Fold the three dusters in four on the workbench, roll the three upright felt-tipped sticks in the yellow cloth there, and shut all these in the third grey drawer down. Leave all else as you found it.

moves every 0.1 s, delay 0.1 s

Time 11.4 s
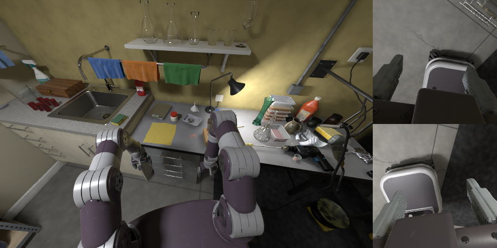C545 R534710339500600500598500520094e534582333 L424711353500600499598500520094e431593319 E488545

R500480499e500482500 L501480499e500482501
R500480499e500481500 L501479500e500481500
R500482499e500483501 L500482500e500484501
R500482499e500483501 L500482499e500484501
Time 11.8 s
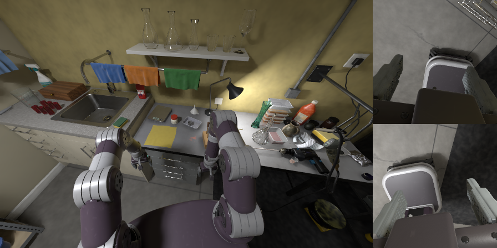C545 R534709339500600500598500520094e534582333 L424710353500600499598500520094e431592319 E488545

R500481500e500482500 L500481499e500483500
R500481499e500482500 L500481499e500483500
R500482499e500483500 L500482499e500484500
R500483499e500485501 L500483499e500485501
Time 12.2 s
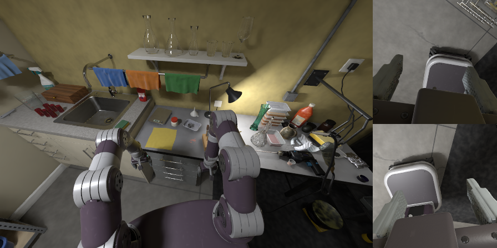C545 R534709339500600500598500520094e534582333 L424711353500600499598500520094e431592319 E488545

R500482499e500483500 L500482499e500484501
R500482499e500483500 L500481499e500483500
R501483499e500484500 L500482499e500485500
R501485499e500486501 L501485500e500487501
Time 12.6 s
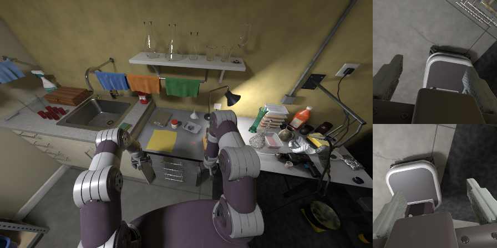C545 R534709339500600500598500520094e534582333 L424710353500600499598500520094e431592319 E488545

R500484500e500485501 L501484500e500486501
R500483500e500484500 L500483499e500484500
R500484499e500485500 L500483499e500485500
R500484498e500486500 L500484499e500486500
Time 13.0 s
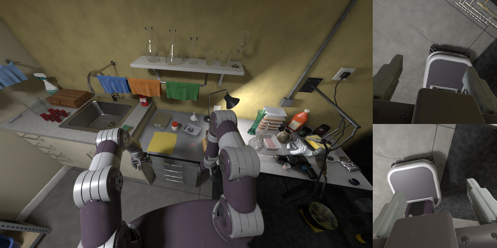C545 R534709339500600500598500520094e534582333 L424710353500600499598500520094e431592319 E488545

R500484499e500485501 L500484499e500486501
R500483499e500485501 L500483499e500485501
R500483499e500484501 L500483499e500485501
R500483499e500484500 L500483499e500485501
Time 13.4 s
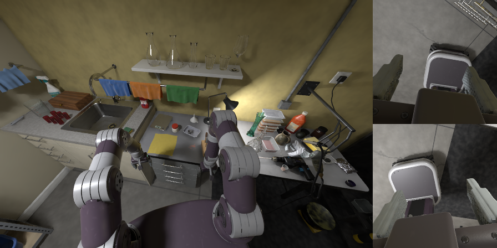C545 R534709339500600500598500520094e534582333 L424711353500600499598500520094e431592319 E488545

R500484499e500486500 L500484499e500486501
R501486499e500488501 L501486499e500488501
R501490499e500491503 L501490499e500490502
R500493499e500494502 L500493499e499494502
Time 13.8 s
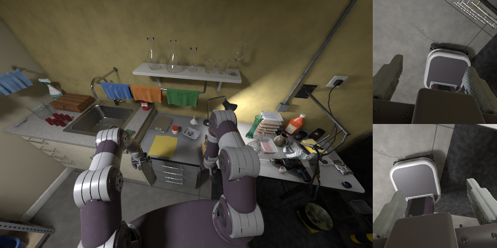C545 R534710339500600500598500520094e534583334 L424711353500600499598500520094e431593319 E488545

Le500498500
Re500499500 Le500500500
hold
hold
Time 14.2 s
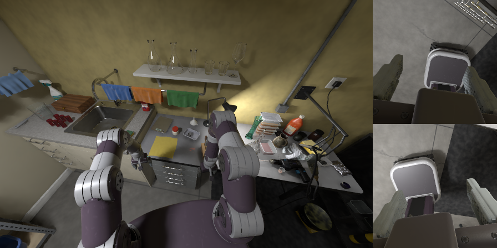C545 R534711339500600500598500520094e534583334 L424712353500600499598500520094e431594319 E488545

hold
hold
B504503493
B513509479
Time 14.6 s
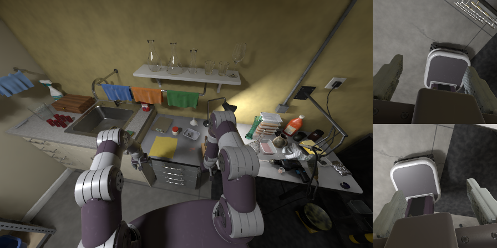C545 R534711339500600500598500520094e534584334 L424712353500600499598500520094e431594319 E488545

B524517463
B533523450
B540526440
B544528434
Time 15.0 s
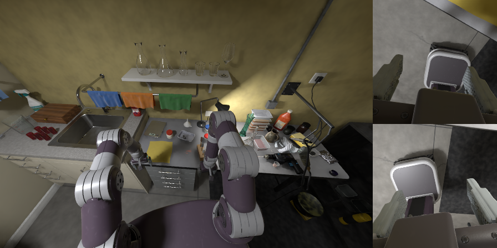C545 R534711339500600500598500520094e533584334 L424712354500600500598500520094e430594318 E488545

L501499500 B544529433
B541527438
B535523447
B527518459
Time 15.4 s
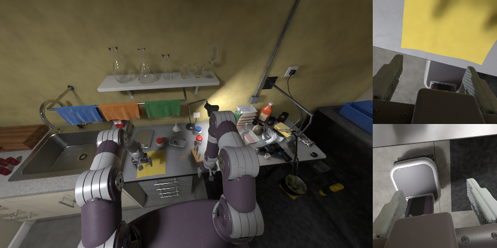C545 R535711338500600500598500520094e535584333 L425712352500600499598500520094e432594316 E488545

B516511475
hold
hold
hold
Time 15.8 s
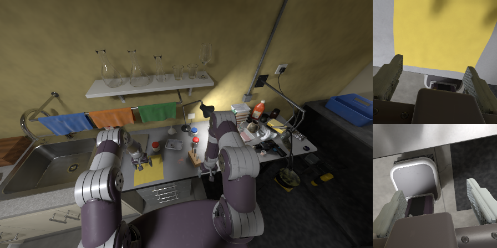C545 R535711337500600500598500520094e535583333 L425712352500600499598500520094e432593318 E488545

hold
hold
hold
hold
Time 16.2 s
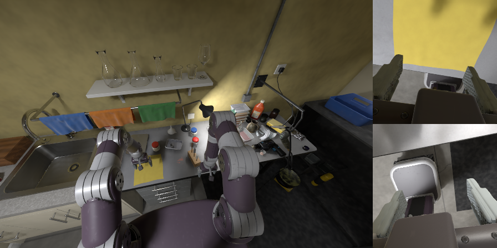C545 R534711339500600500598500520094e534584334 L424712353500600499598500520094e431594320 E488545

hold
hold
E510503
E529508
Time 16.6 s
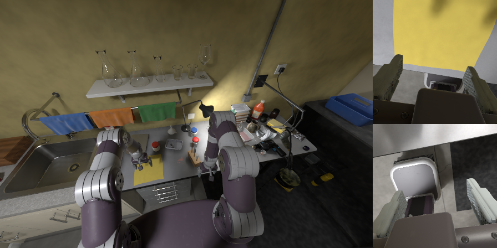C545 R534711339500600500598500519094e534584334 L424712353500600499598500520094e431594320 E488545

E547512
E547512
hold
hold
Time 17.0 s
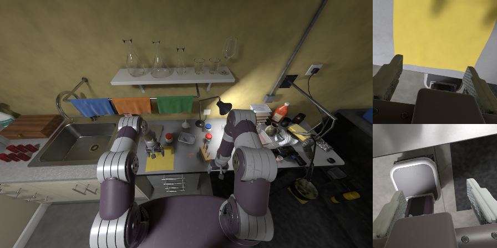C548 R553710331500600500600500502094e552583327 L447711364500600499600500503094e448593330 E498548

hold
hold
hold
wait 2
R499493500501497500500 L501494499501497500500
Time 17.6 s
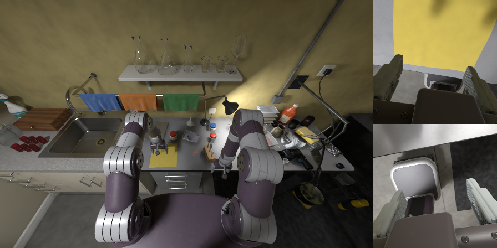C548 R556710330500600500600500499094e555583325 L451711366500600499600500500094e451592332 E500548

R497486501501494500496 L502487499502494500496
R495479503501490500500 L503479499503491499500
R494473505502487499496 L503474500503488499494
R492469507503486499500 L504470501504486499500
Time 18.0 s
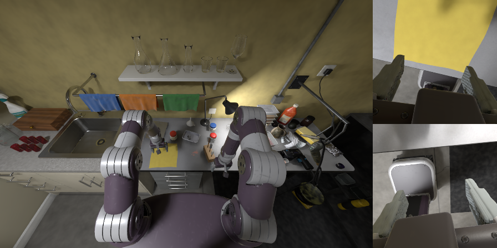C548 R554703331500600502599500511086e553577323 L452704366501600503599499511087e451587330 E500548

R491466509503484499497 L505467501504485498496
R491464511502483499500 L505465501504484498500
R489464512502483499496 L504465501504483499497
R488465514503484499500 L504465501505484499500
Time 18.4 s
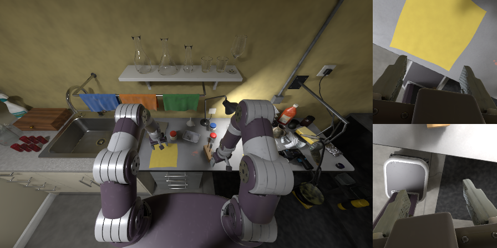C548 R551688336501600506594497535079e549564316 L454690367501600510594496534080e452575325 E500548

R488465515504484499497 L505465501505485498496
R487464517505485499500 L505465503505487497500
R485463520506486499497 L505464506505488496497
R483462524506487499500 L505463508505489496500
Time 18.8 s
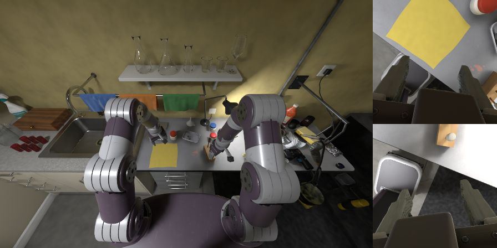C548 R545672344501599513583492555073e545553307 L456675369501598518584489553073e453564317 E500548

R482462526506487499497 L505463510506489496497
R481462528506487498500 L505463513506489496500
R481463530506487498496 L505463515506489496497
R481463531507487499500 L504463516506488496500
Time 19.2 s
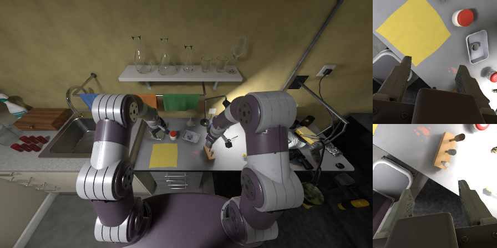C548 R537656356500598522570484570066e542546299 L458659374503596527573479565067e454555310 E500548

R481463532507487499497 L504462517506488495496
R481465532507487499500 L505464517505489495500
R481466532507487499497 L505464518506489496497
R483467531507487498500 L504466518506489496500
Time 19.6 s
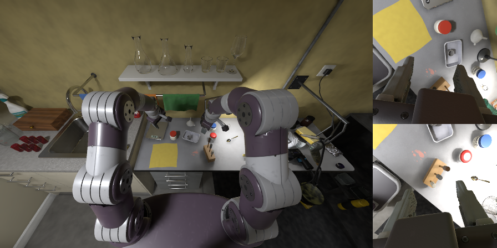C548 R529640371497595531554475580060e540544297 L460642382504593536558468575060e454550304 E500548

R485468531507487498496 L504467518506488496496
R486469531509488496500 L505467519507488495500
R487469531510489493496 L505468520508487493497
R488471531511490492500 L504468521508487492500
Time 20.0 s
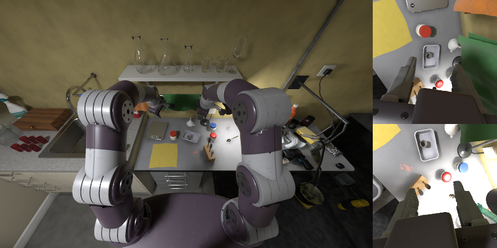C548 R523626385495591541536463586052e538545298 L462628391503589546541457580053e455547302 E500548

R489472531511490492497 L504469522508487493496
R489472532511489492500 L505470524508487493500
R490474532511489492497 L505471525508487493497
R491476530510491492500 L504473524508488493500
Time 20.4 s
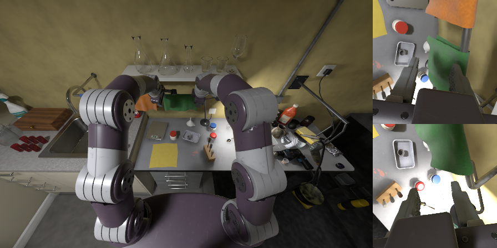C548 R518614399499584554516447583046e535547302 L464615401503583556519444581046e456547302 E500548

R492479526509492493500 L504477521507489494500
R494484520507493495500 L503482516505492496500
R496489514505495497500 L502487511504494497500
R499493507504498498500 L501493505
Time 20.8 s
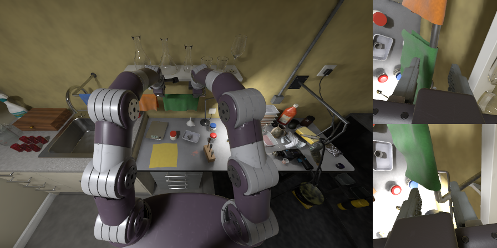C548 R515606410500578562501438578046e533550307 L466606410500578563502437578046e457549305 E500548

R500497501502499499497
R500499498501500500497 L500498498501500500500
hold
hold
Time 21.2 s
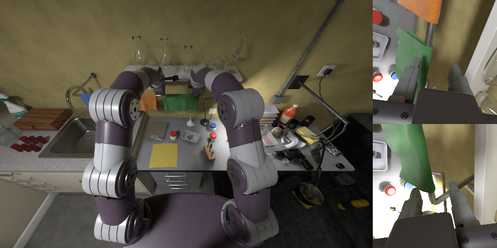C548 R514605411500577564500436577043e532551307 L466605411500577564500436577046e457549306 E500548

hold
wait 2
R501498498
R501497497 L501498497
hold
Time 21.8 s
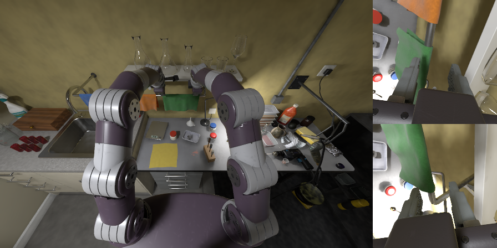C548 R515605411500576564500436576043e532551307 L466605411500577564500436577046e457549306 E500548

hold
hold
hold
R501503499 L501502500
R502506500 L502506500
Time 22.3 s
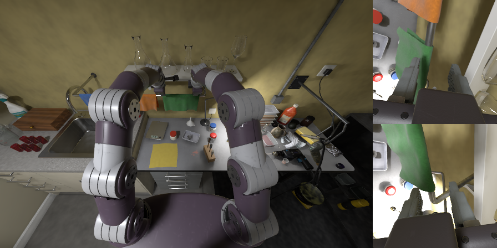C548 R515605411500576564500436576043e532551307 L466605411500577564500436577046e458549305 E500548

R504509501 L502509501
R504513502 L502512502
R504515503 L503515503
R503515505 L502516504
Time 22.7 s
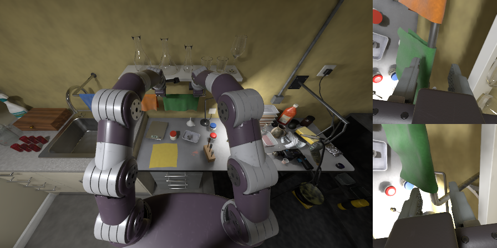C548 R516609412500577564500436577043e533552308 L466609412500577564500436577046e458550307 E500548

R502515506 L501515506
R501515506 L500514507
R500514507 L500514508
R500514509 L500514508
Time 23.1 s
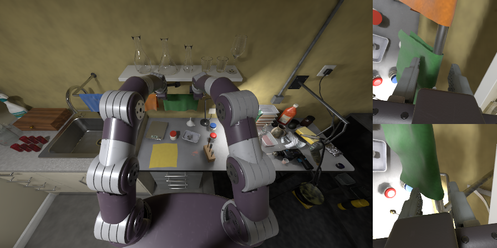C548 R517617415500577564500436577043e532555312 L467616415500577564500436577046e459554311 E500548

R500513510 L500514510
R500513511 L500513511
R500512511 L500511511
R500509510 L500509510
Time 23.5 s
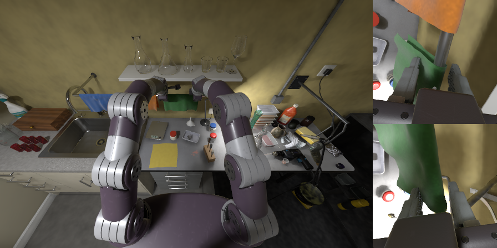C548 R517623420500577564500436577043e532561317 L467623420500577564500436577046e459559316 E500548

R500506508 L500506508
R500504505 L500504505
R500502502 L500502502
hold
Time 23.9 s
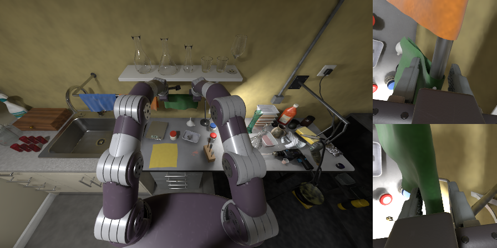C548 R517627424500577564500436577043e531565320 L467627424500577564500436577046e459564320 E500548

hold
hold
hold
hold
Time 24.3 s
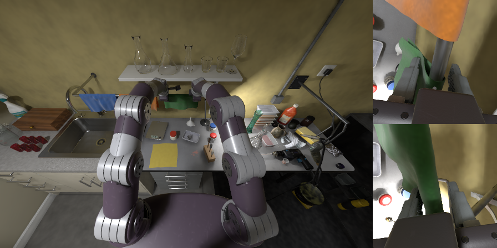C548 R516627425500576564500436576043e531566321 L467627424500577564500436577046e459564320 E500548

hold
hold
hold
hold
